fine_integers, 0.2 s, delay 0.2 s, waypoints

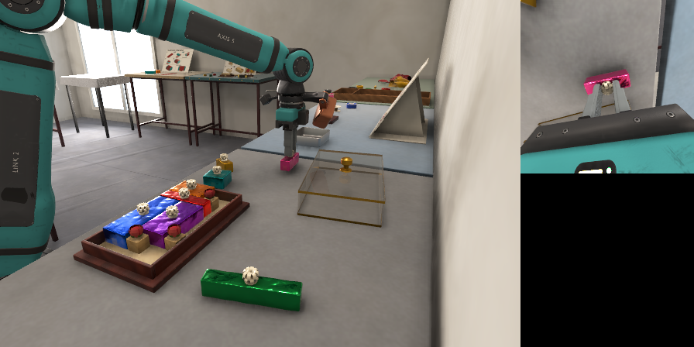R 443 554 857, 0 0 -100, -11 99 0, 20. Camera 807 -220 1137, -47 79 -38, 86 51 -1
44300,55363,85721,-1683,31361,-62,2041

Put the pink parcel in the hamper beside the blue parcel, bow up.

43747,50394,91721,1930,31242,-15,0
